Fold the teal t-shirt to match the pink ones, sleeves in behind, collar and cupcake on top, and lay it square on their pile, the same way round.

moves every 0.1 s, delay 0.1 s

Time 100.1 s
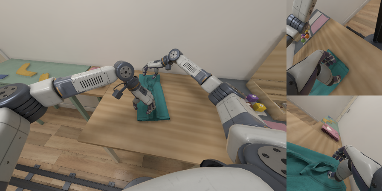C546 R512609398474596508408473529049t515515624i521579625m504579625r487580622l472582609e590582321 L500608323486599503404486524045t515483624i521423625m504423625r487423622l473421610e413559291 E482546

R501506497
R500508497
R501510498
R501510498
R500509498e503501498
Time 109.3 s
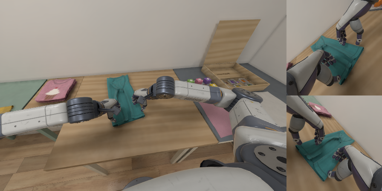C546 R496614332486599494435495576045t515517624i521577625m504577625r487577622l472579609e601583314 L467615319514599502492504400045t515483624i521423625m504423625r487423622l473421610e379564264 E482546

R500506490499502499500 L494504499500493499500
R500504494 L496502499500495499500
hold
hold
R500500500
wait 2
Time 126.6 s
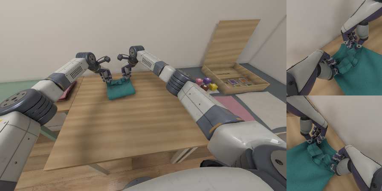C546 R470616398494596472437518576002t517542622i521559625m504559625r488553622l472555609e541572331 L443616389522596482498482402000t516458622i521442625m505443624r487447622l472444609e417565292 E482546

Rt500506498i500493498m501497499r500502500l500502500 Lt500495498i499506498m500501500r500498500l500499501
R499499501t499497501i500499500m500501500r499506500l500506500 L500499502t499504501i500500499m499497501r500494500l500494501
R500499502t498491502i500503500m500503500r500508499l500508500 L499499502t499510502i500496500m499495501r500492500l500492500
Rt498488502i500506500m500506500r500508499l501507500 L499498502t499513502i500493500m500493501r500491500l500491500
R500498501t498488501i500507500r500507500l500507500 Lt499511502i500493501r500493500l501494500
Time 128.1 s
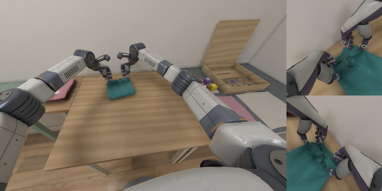C546 R470609398490598484437506577030t515524624i521570625m504570625r488570621l473572609e549573332 L443609389518598494499494400030t515476624i521431625m504430625r487430622l473428609e409562289 E482546

R502495497506500502500 L501495496505499502500
R501497496506501502500 L502498496505499502500
R502499495506501502500 L502499496506499502500
R502500494505501502500 L502500495506499501500
R502500493505501503500 L502500493506499501500
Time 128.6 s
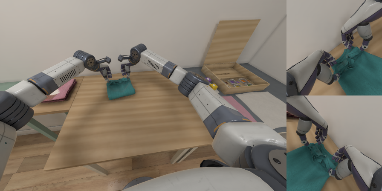C546 R471607396487599495438496578032t515523624i521570625m504571625r488571621l473573609e557575331 L443607387514599505501505400032t515477624i521430625m504429625r487429622l473427609e402562285 E482546

R502500493505501503500 L502500492506499502500
R502500492506501502500 L503500492506499502500
R503499491506501502500 L504500491505499502500
R502500490506501502500 L504500490505499502500e490499493
R503500490505501502500 L503500490506499502500e489498492
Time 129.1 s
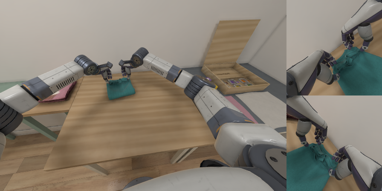C546 R472607393483598504439486578032t515523624i521570625m504571625r488571621l473573609e565579330 L445607383511598514502513401032t515477624i521430625m504429625r487429622l473427609e397563281 E482546

R503500489505501502500 L504500490506499502500e489499491
R504501488506502502500 L504500489506498502500e491501493
R503501489506501502500 L505500489505498501500
R502500493 L503500493503499501500
R501500497501500501500 L501500497
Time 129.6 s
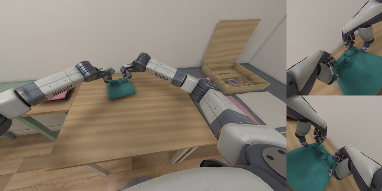C546 R473607388480597513441477578032t515523624i521570625m504571625r488571621l473573609e571582328 L446607379508597523504523403032t515477624i521430625m504429625r487429622l473427609e392563278 E482546

R500500500
hold
hold
R498500499502500501500t500498500i500502500m500501500r500501500l500502500 L501500500503501500500t500502500i500499500m500498500r500498500l500498500
R497500499504500502500t500497500i500503500m500503500r500503500l500504500 L503501500505501501500t500503500i500497500m500497500r500497500l500496500
R497501499505499502500l500503500 L503502501506501502500l500497500
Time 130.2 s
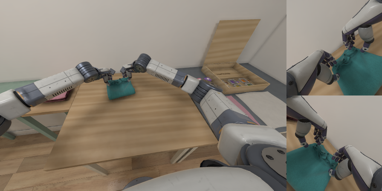C546 R473607388479597515442475577034t515522624i521571625m504571625r488572621l473574609e572583327 L447607379507597525503525403034t514478624i521429625m504428625r487428622l473426609e392564277 E482546

R498501500506499502500t500496500i500503500m500504500r500504500l500503500 L503501501506500502500t501504500i500496500m500497500r500497500l500497500
R498502500506499502500 L502501501506501502500
R497502500506499502500t500496500i500503500m500503500r500503500l500503500 L502502502506501501500t500504500i500497500m500497500r500497500l500497500
R497501500505499503500 L501502502506501501500t500502500
R498502501505500503500t501497500i500503500m500503500r500503500l500503500 L501502502506501501500t500503500i500497500m500497500r500497500l500497500
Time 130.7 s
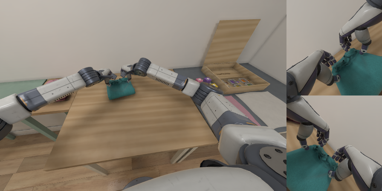C546 R471607389475594524442466573043t514517624i521576625m504576625r488577621l473578609e573586326 L448607380505594535501535406044t515483624i521424625m504424625r487424622l473422609e391567276 E482546

R498502501505500502500m500502500 L500502503506501502500i500498500
R498503502505500502500 L500503503505500502500
R498504503e501501499 L499504504503500501500
R498505504 L499505505
R498504506501500500500 L498506506
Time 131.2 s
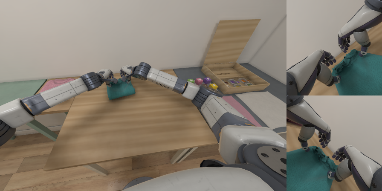C546 R470609390472591530443459571048t515515624i521578625m504578625r487579621l473581610e573587325 L448609382503591542499542409048t515485624i521422625m504422625r487421622l473419609e392570276 E482546

R497506506 L498506506
R498505508 L497504507
R498503508 L497503508
R498501508 L497501508
R497500508 L497501508
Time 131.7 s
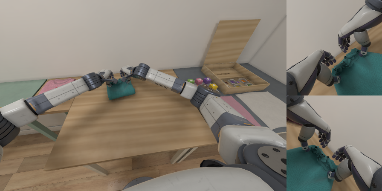C546 R469611393472591531443458571048t515515624i521578625m504578625r487579621l473581610e571588326 L446611385503591542499542409048t515485624i521422625m504422625r487421622l473419609e393571277 E482546

R497500508 L497500508e503496503
R497500509 L497500509e504496504
R497501509 L497500509e505497505
R497500509 L497501509e504499503
R497500509 L497500509e505499504
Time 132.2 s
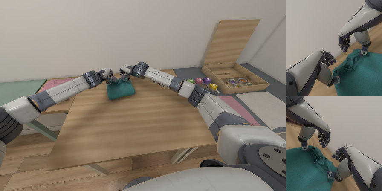C546 R468611397472591531443458571048t515515624i521578625m504578625r487579621l473581610e568587327 L445611389503591542499542409048t515485624i521422625m504422625r487421622l473419609e395570279 E482546

R496500510 L497500510e506499505
R496501510 L497500510e506498505
R497501510 L496501510
R497500510 L497500510
R497500509 L496500509
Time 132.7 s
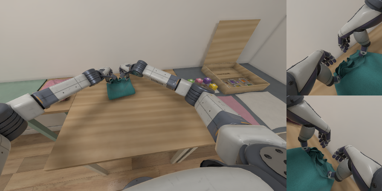C546 R466611403472591531443458571048t515515624i521578625m504578625r487579621l473581610e564585328 L443611395503591542499542409048t515485624i521422625m504422625r487421622l473419609e398569282 E482546

R497501509 L496500509
R497502510 L497501510
R496501510 L497501510
R496501510 L497501510
R497501509 L497501509
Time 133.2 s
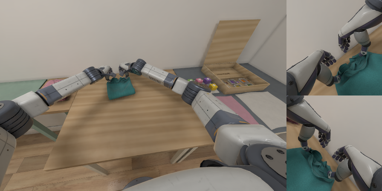C546 R464612407472591531443458571048t515515624i521578625m504578625r487579621l473581610e560584329 L442612399503591541499542409048t515485624i521422625m504422625r487421622l473419609e401568284 E482546

R497501510 L497501510
R497500510 L496501510
R496500510 L496501510
R497501511 L496501510
R496501511 L496501511
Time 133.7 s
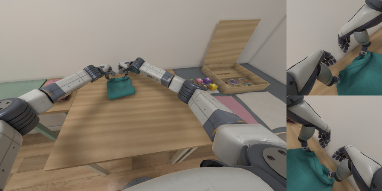C546 R463612412472591531443458571048t515515624i521578625m504578625r487579621l473581610e555582329 L440612404503591542499542409048t515485624i521422625m504422625r487421622l473419609e406568286 E482546

R497501510 L497501511
R497501509 L497501509
R498500506 L498500506
R498499504 L499499503
R499497501 L499496501
